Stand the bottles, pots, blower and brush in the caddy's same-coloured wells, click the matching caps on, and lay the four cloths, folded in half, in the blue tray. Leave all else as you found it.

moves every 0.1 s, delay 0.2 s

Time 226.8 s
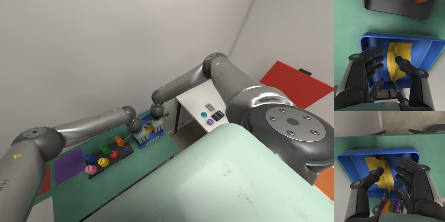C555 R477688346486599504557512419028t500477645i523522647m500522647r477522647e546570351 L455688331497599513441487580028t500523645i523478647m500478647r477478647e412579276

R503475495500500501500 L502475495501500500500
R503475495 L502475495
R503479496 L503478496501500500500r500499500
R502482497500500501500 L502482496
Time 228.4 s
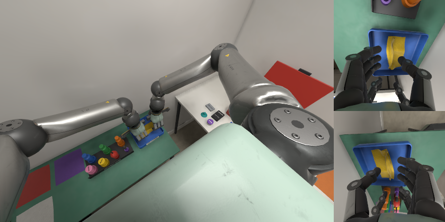C555 R477674347485599504557512419036t500472645i523525647m500525647r477525647e551562353 L455674331498599514441488580036t500528645i523475647m500474647r477474647e407570277

R486516518498499497500t500505500i500495500m500495500r500495500 L485516518498501498500t500495500i500505500m500506500r500505500
R486516518498500497500t500502499i500499499m500498499r500498499 L486516518498500498500t500498499i500502499m500501499r500501499
R487515515t500506498i500497499m500497499r500497499 L488515515498500498500t500495498i500503499m500503499r500503499
R489513512499500498500t500503500i500498500m500499500r500499500 L490513511498500498500t500497500i500501500m500501500r500502500
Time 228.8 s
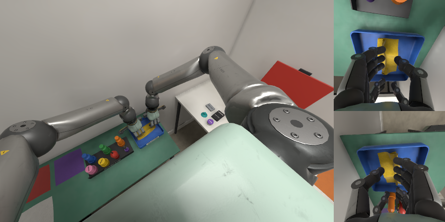C555 R472681355489599501558507419019t500480645i523517647m500517647r477516647e542565352 L449681339501600510441493581019t500520645i523483647m500483647r477483647e411573278

R493511508t500502500i500499500m500499500r500499500 L493511508t500498500i500501500m500501500r500501500
R496510505500500499500t500505498i500497499m500497499r500497499 L495510504t500495498i500503499m500503499r500502499
R498510502t500499500i500501500m500500501r500499500 L497510502500500500500t500500501i500501500m500501500r500501500
R499510500t500500501i500500501m500501500r500501500 L498510500t500498500i500502500m500501500
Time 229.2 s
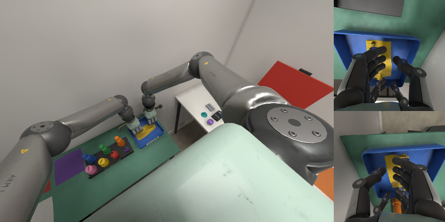C555 R468687360492600499558504419014t500483644i523515646m500515646r477515647e533569350 L446687344504600507441496581015t500517644i523485647m500485646r477485646e418577279

R500510499i500501501m500501501 L500510499t500502502i500499501m500499501r500499501
R500509499t500499501 L500509498t500501501r500500501
R501509497 L501508496
R503507495 L502507494i500499500
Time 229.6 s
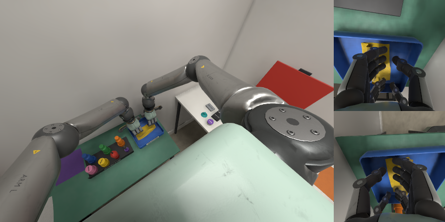C555 R467692360492600499558504419014t500484645i523515647m500515647r477515646e530572349 L445692345504600507441497581013t500516645i523486647m500485646r477485646e422580279

R504503493 L503504493
R504500493 L504500493
R504500493 L505499492
R504499493 L504499492
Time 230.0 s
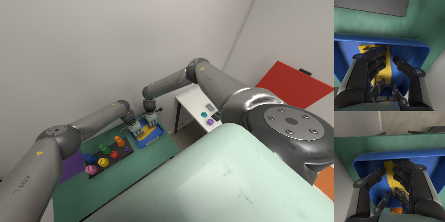C555 R469694359492600499558504419014t500483645i523515647m500515647r477515646e530574349 L446694343503600507441496581014t500517645i523486646m500485647r477485647e422582279

R504499493 L504499492
R505499493 L505499492
R505499492 L504499492i500498501
R504499492 L504499492
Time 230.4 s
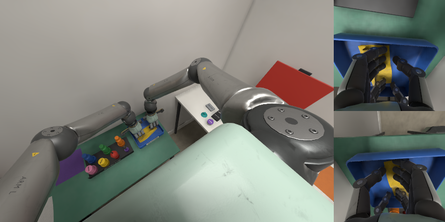C555 R470695356492600499558504419014t500483645i523515647m500515647r477515646e533574349 L448694340503600507441496581014t500517645i523486646m500485647r477485647e420582278

R504499492 L504499492
R505499493 L504499492i500498500
R505499493 L505500492
R504499493 L504500493
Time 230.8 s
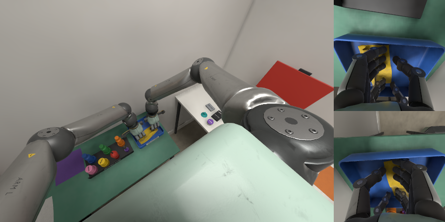C555 R472695354492600499558504419014t500483645i523515647m500515647r477515646e535574349 L450694338503600507441496581014t500517645i523485647m500485647r477485647e418582277

L502499496
L500499498
hold
hold
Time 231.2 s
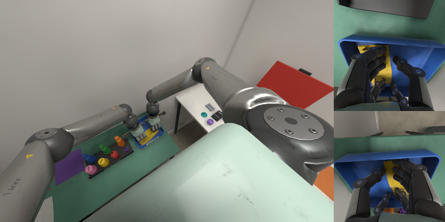C555 R474695352492600499558504419014t500483645i523515647m500515647r477515646e536574350 L452694336503600507441496581014t500517645i523485646m500485647r477485647e417582277

R499499499 L499499500
R498499501 L498499501
R497499503 L496499504
R496499504 L493499507i500500501
R495499506 L492499509
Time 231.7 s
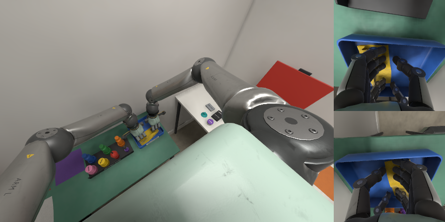C555 R473695352492600499558504419014t500483645i523515647m500515647r477515646e536574350 L451694336503600507441497581014t500517645i523484646m500485647r477485647e417582277

R494499507 L492499510
R493498507 L491500511
R494498507 L491500511
R495499506 L492500509i500501500
